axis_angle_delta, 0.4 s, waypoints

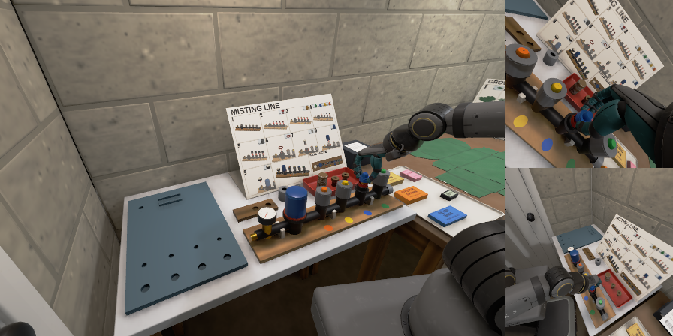R 427 -40 934, 0 0 -100, 95 33 0, 18, tips 13 24 104, 20 54 105, 5 55 105. Camera -81 320 1283, 86 -8 -50, -11 -99 -3

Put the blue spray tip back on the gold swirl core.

position: 0.0 0.0 -0.6; rotation: -0.06 -0.19 -0.98 0.5; gripper: 1.7; thumb: 0.0 -0.1 0.0; index: 0.0 0.1 0.0; middle: 0.0 0.1 0.0
